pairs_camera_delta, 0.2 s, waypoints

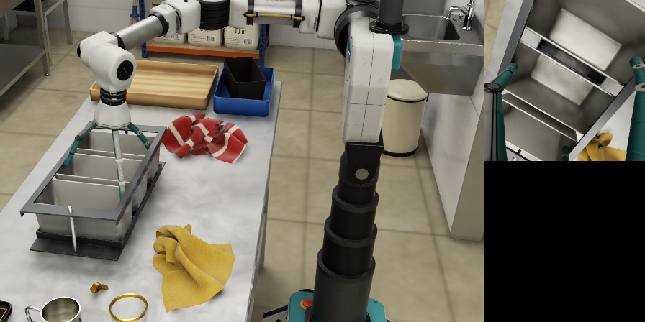R -324 31 1561, -14 84 52, 98 20 -5, 175, tips 0 -110 194, 116 70 179, -117 71 179. Base. Camera 926, 3 -86 -51

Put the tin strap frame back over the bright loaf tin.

position x=+1 y=-2 z=-1 rotation rx=-0.1 ry=+0.0 rz=-0.8 thumb thumb_x=+0 thumb_y=-33 thumb_z=-21 index index_x=+7 index_y=+16 index_z=-13 middle middle_x=-6 middle_y=+16 middle_z=-13 | base forward=+0 left=+0 turn_left=+0.0
